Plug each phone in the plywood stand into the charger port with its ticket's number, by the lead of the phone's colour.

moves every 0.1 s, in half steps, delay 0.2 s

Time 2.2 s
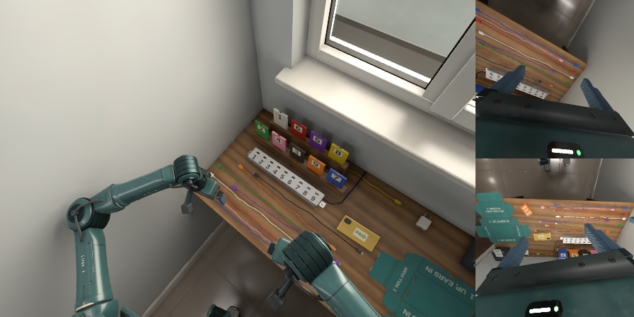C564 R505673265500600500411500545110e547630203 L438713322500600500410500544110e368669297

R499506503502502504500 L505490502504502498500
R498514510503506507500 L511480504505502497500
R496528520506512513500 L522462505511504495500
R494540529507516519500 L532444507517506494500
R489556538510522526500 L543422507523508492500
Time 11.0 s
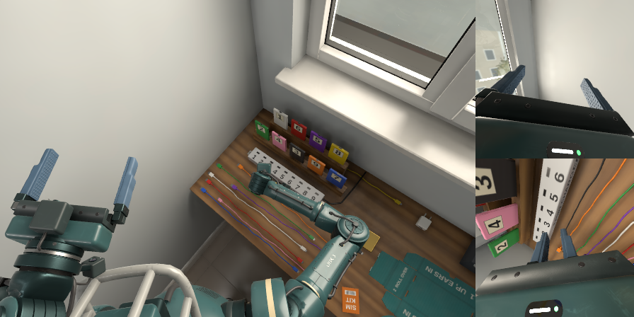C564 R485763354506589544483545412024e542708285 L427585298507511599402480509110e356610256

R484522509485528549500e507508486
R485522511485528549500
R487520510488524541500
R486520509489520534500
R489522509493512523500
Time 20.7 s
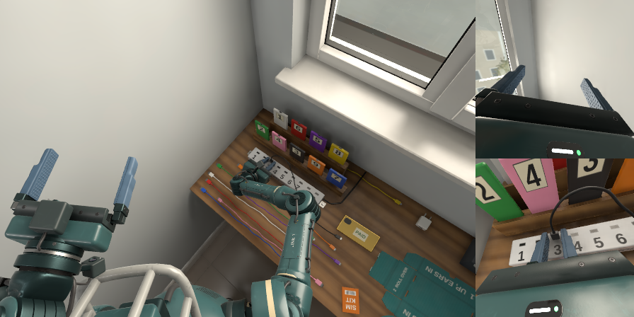C564 R491773374557551565575499434024e512704305 L427585298507511599402480509110e356610256

R491490491
R485476478500502500500
R481456465
R487442453498508505500
R501436445496520515500e535466499
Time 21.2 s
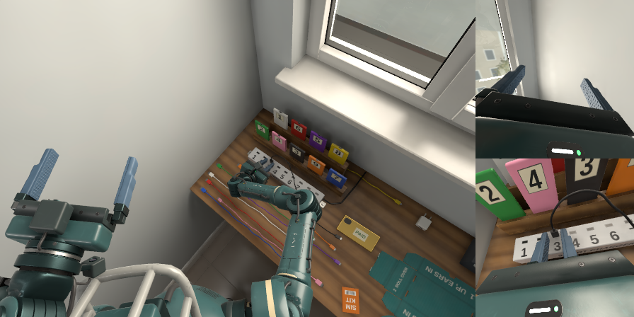C564 R489769371557551564575499434024e513703305 L427585298507511599402480509110e356610256

R522440433495532522500e547470492
R543446421495540527500e564472481
R561456412494546529497e574480470
R571466410493550528500
R581480408494554525500
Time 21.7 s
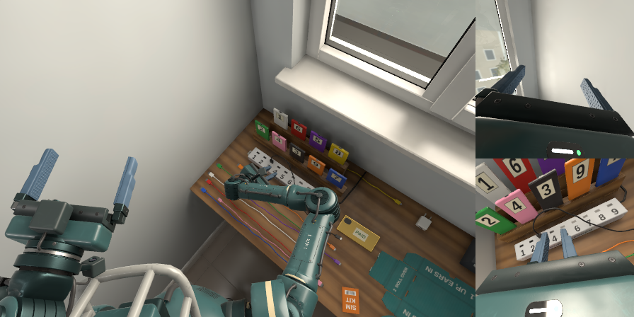C564 R494754353561564548556508418024e525695303 L427585298507511599402480509110e356610256

R585490408493556523500
R587500407491556519500
R586508410491556515500
R587518411492556512500
R586528414492556510500
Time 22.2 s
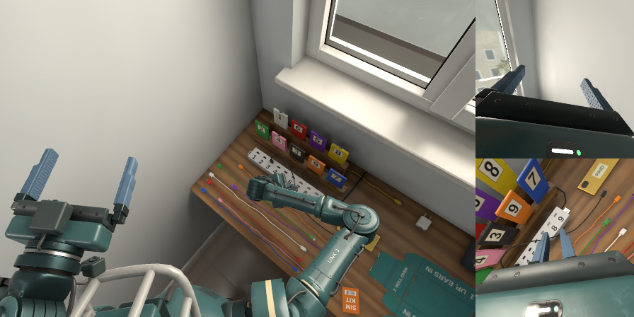C564 R515750329560579513508510401021e545692289 L427585298507511599402480509110e356610256

R578538420491556509500
R568550429491554504500
R555558444492546502500
R541564459494534501500
R526560475496520500500
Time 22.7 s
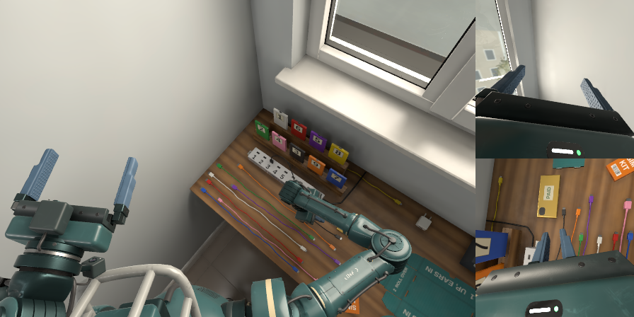C564 R536760307552582478458503409021e559690272 L427585298507511599402480509110e356610256

R516552486498510501500e496510502
R508536494e497504503
R504522498
R500510500
hold
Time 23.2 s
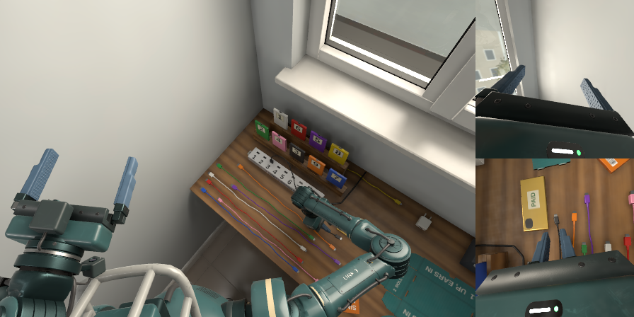C564 R542773302548582469446500416021e560693270 L427585298507511599402480509110e356610256

hold
R500500500
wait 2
R506508495
R514516487
R527532477500502500500
R534544469500504500500
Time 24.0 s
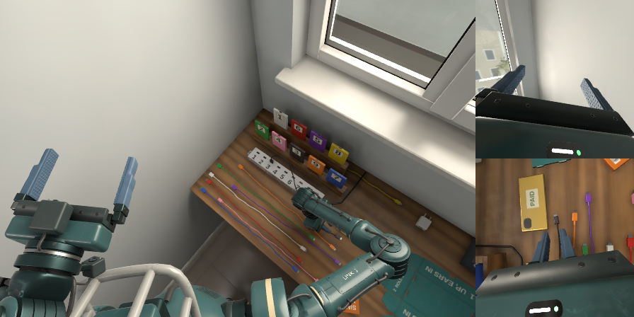C564 R542775301548582469446500416021e560693270 L427585298507511599402480509110e356610256

R531542472
R524534480
R515522489
R506512495
hold
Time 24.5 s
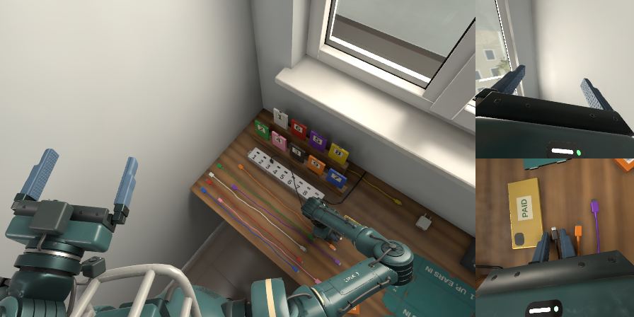C564 R550784295548582468445500417021e561694266 L427585298507511599402480509110e356610256

R504508498500500500479
hold
hold
hold
hold
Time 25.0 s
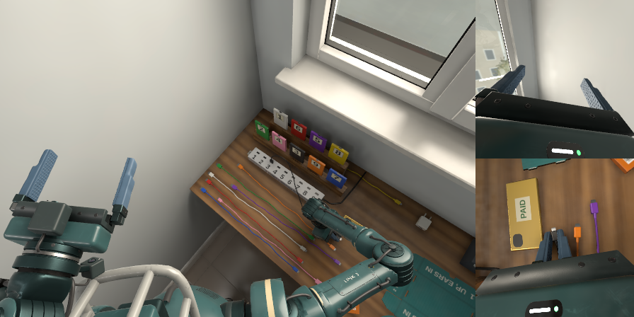C564 R550784295548582468445500417012e561694266 L427585297507510599402480509110e356610256

hold
R505498502
R503482503
R493456508502502499500
R484436512506506499500
R476434520517514503500
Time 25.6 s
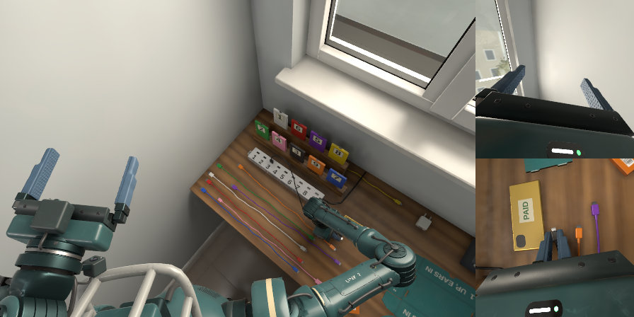C564 R550783295548582469445500417011e562693265 L428585298507511599402480509110e356610256

R473440528528522504500
R468444537537528505500
R462446542542532505500
R458448548545534506500
R457452551544534509500
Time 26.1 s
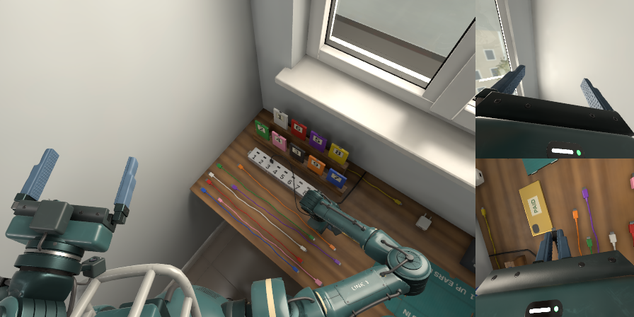C564 R543765302541589482430518431011e565686261 L428585298507511599402480509110e356610256

R457456555543534507500
R457460559545534506500
R458462561545534506500
R459464563545534506500
R459466565545534506500e485506534
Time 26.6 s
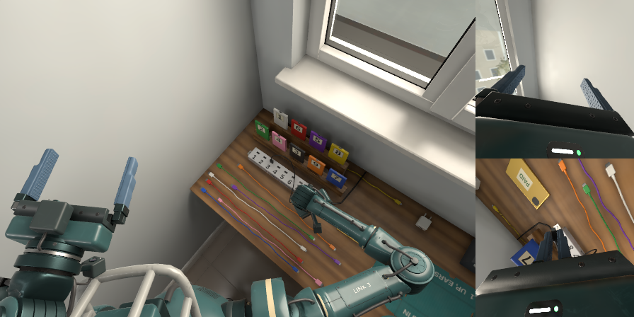C564 R531753317534594509412535468011e565684261 L427585298507511599402480509110e356610256

R463468568545534506500
R465470571545534508500
R466472571545534506500
R469472572545534506500
R473474574545532506500
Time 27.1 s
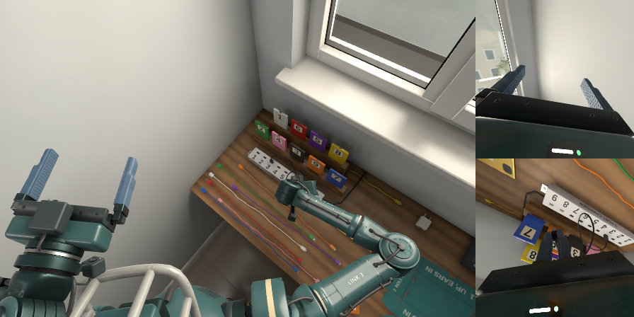C564 R521744336536586536407534512011e561687270 L427585298507511599402480509110e356610256

R478478576545532506500
R480482575545534506500
R486486575545534506500
R493492576542530505500
R502502572533524505500e462518533
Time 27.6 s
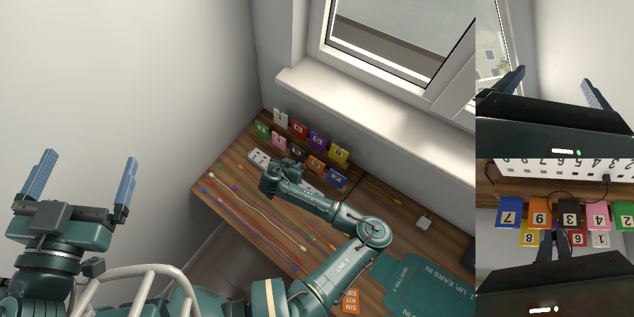C564 R514738356547568556416515552011e551695282 L427585298507511599402480509110e356610256

R510510566523516503500e468512526
R515516552512508501500e479508516
R517520536
R514514520
R507508510
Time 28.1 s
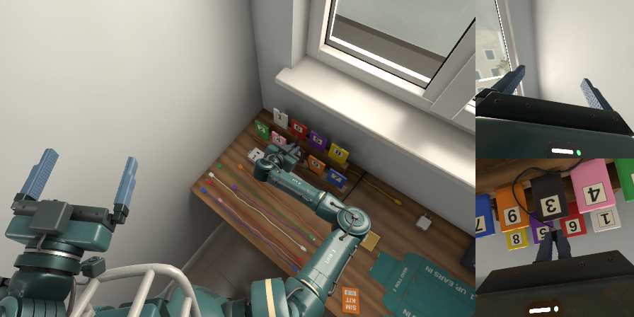C564 R516740373555556561426500567011e542700290 L427585298507511599402480509110e356610256

hold
R501500502
R502500499
R502500499
hold
hold
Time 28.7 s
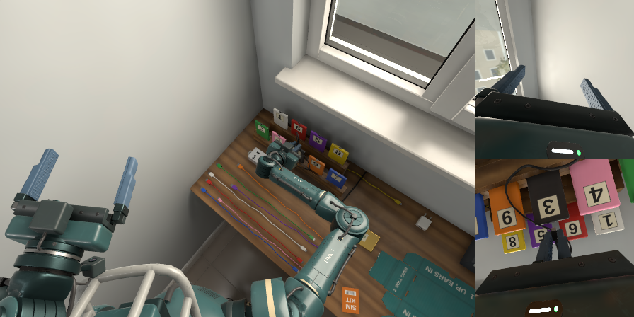C564 R517742375555557562425500566011e541700290 L427585298507511599402480509110e356610256

R500504500501500497500
R500508500
R499512498
R499510498
R500508500
R500508500
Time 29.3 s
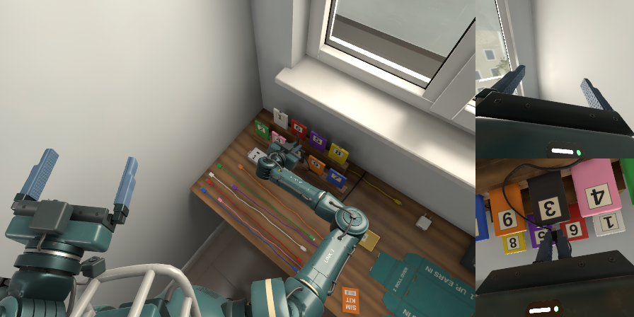C564 R517743375555556562425501566011e541701290 L427585298507511599402480509110e356610256

R500508500
R500508500498500501500
R500512500
R500518500496500502500
R500518500
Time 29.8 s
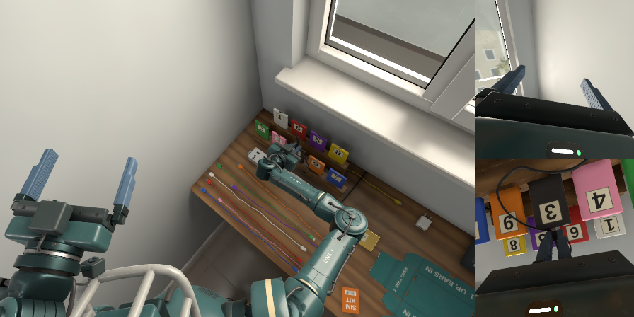C564 R517745375556555562425501567011e540702290 L427585298507511599402480509110e356610256

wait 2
R502514499
hold
R502520499
R502526499495500504500
R502528499494500505500
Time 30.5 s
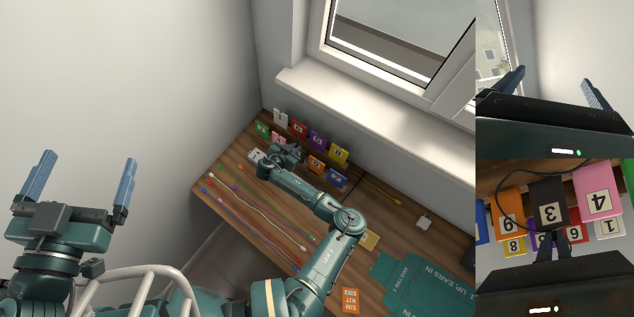C564 R517745375556555562425501567011e540702290 L427585297507510599402480509110e356610256

R502532499492500506500
R502534499
hold
R501528497493498503500
R501518497495498503500
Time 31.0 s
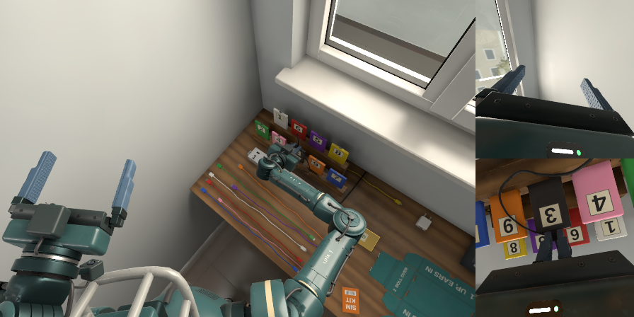C564 R517746375555556562426500567011e540702290 L427585297507510599402480509110e356610256

R501510497497500499500
R501502497499500498500
R502500499
R502498499
hold
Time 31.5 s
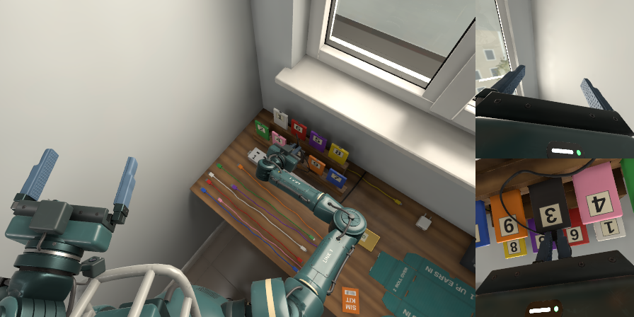C564 R517746375556555562425501566011e540703290 L427585298507511599402480509110e356610256

hold
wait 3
R500500500500500500510
hold
hold
hold
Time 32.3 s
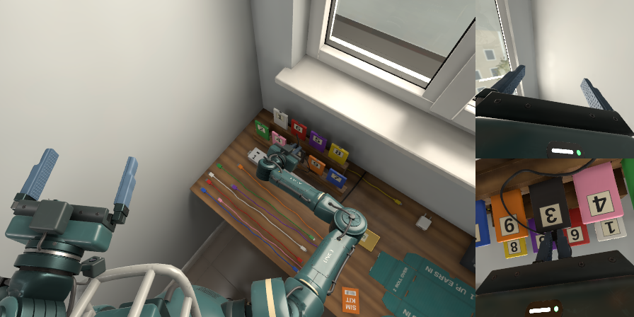C564 R517746375555556562425501566013e540702290 L427585298507511599402480509110e356610256

R497500499500500500503
R492494493
R484486483
R468476469e500492504
R450470455500498500500e498492505
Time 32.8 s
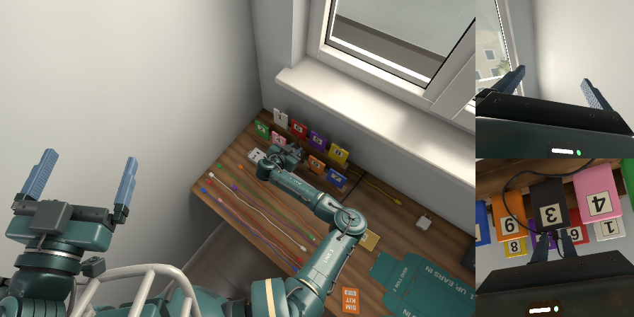C564 R517746374555556562425501566024e540702290 L427585298507511599402480509110e356610256

R442470452497488499500e501492502
R438474456493476499500
R430476462487462500500
R421478466482452499500
R412484477482446499500
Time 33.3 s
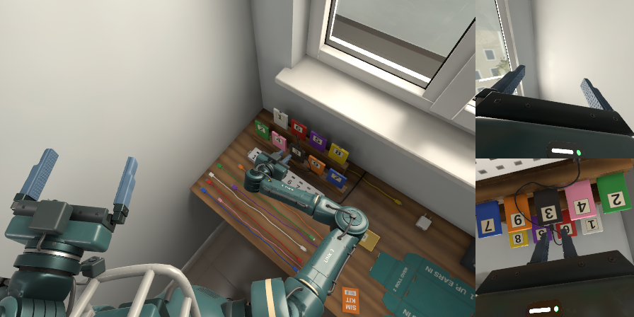C564 R504738363550557565419503559024e541700290 L427585298507511599402480509110e356610256

R405492491482444499500e494486511
R408504511482444499500e486486517
R414520529482444499500e482490519
R427542538482444499500
R441560538480444500500
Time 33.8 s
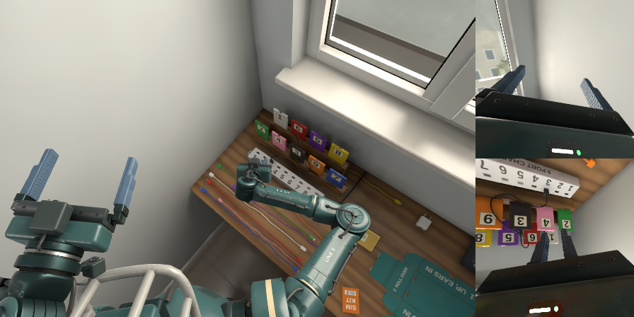C564 R480735359516569571401510513024e541697292 L427585298507511599402480509110e356610256

R453574533480444500500
R463582526482444499500
R473586519483444501500
R481588511483446501500
R488580508487454500500
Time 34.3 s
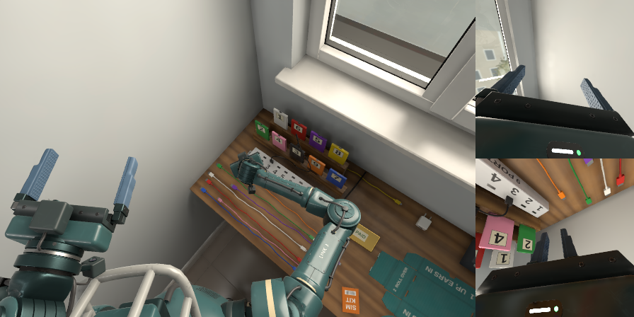C564 R464752368482581556409508460024e536698295 L427585298507511599402480509110e356610256

R491572504488462499500
R495560503493478499500
R498550501497492499500
R500534500500498500500
R500518500
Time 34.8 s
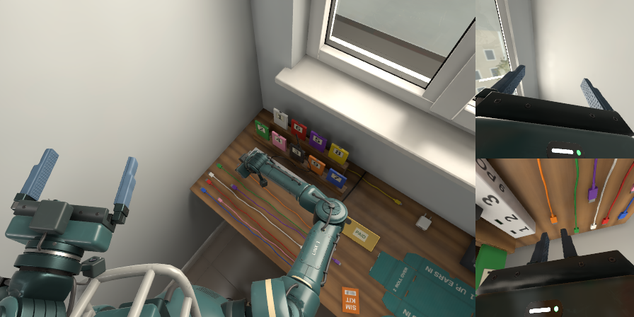C564 R461772370465587535430500429024e529703298 L427585298507511599402480509110e356610256

hold
hold
hold
hold
R501500502
hold
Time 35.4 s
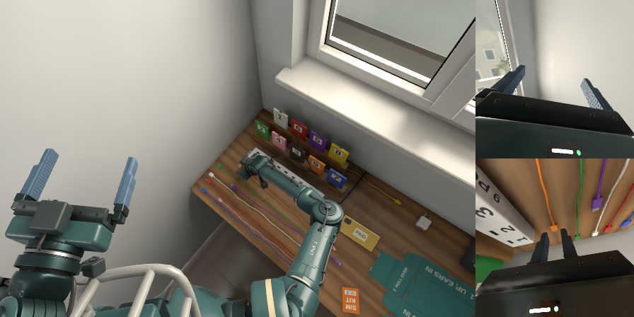C564 R461777370464587535431500428024e528706297 L427585298507511599402480509110e356610256

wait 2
R497506503500500500509e494496505
R493516508500502500500
R487528515500504500500
R483538516500504500500
R485536516500504500500
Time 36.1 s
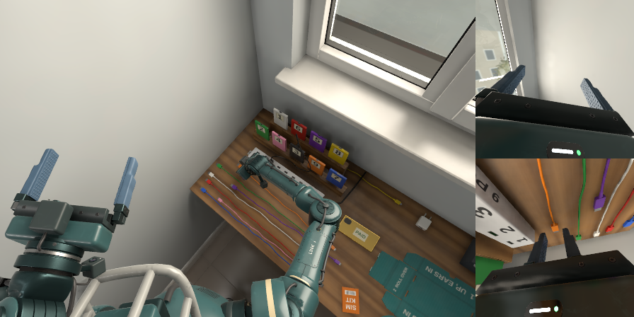C564 R460778371464587535430500428033e526706298 L427585298507511599402480509110e356610256

R489528514
R493516510
R497508503
R498508501
R498508501
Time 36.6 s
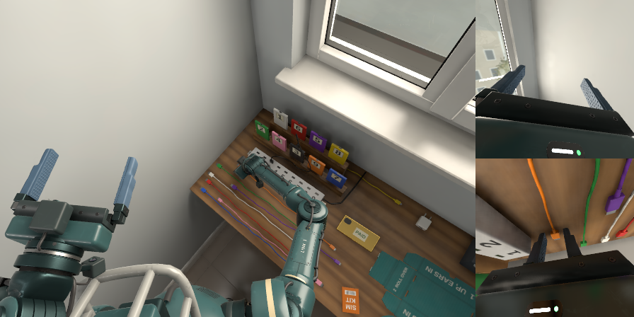C564 R457786375465587536428500430033e518710300 L427585298507511599402480509110e356610256

R498508501500500500467
hold
hold
hold
hold
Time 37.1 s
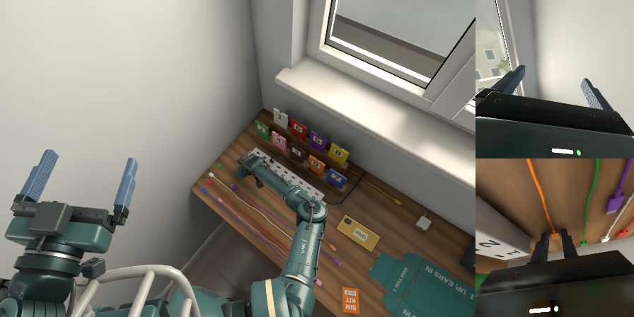C564 R457786375465586536428501430020e518710300 L427585297507511599402480509110e356610256

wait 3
R500496500
R501480497
R504448494499498498500
R508424490498494492500
R516414482499484478500e531444510
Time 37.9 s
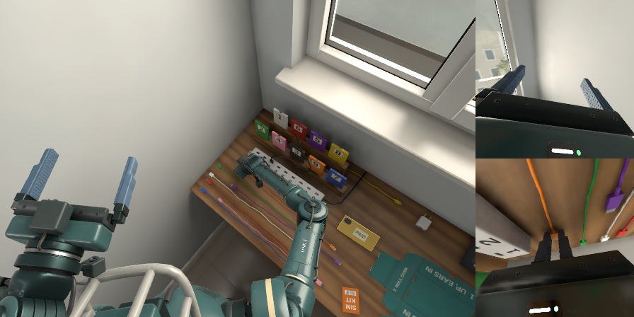C564 R457784375465587536428501430015e519709300 L427585298507511599402480509110e356610256

R524416471500474467500e526436514
R534418460500468458500
R544424451501464453500
R553432443501464449500
R558442436501464449500
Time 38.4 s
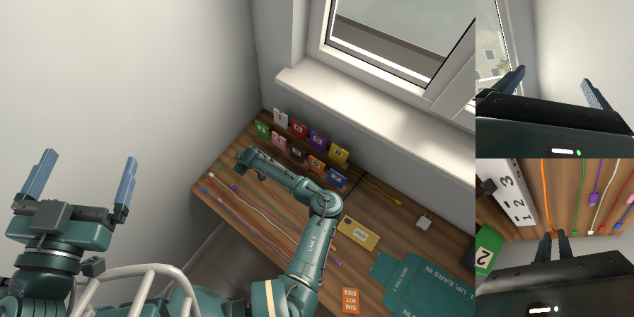C564 R462762369480593532443515419015e527695302 L427585298507511599402480509110e356610256

R564452429499464450500
R569462426500464452500
R574474426502464451500e536466479
R577486427501464449500e532474479
R580494430499464450500e534482473
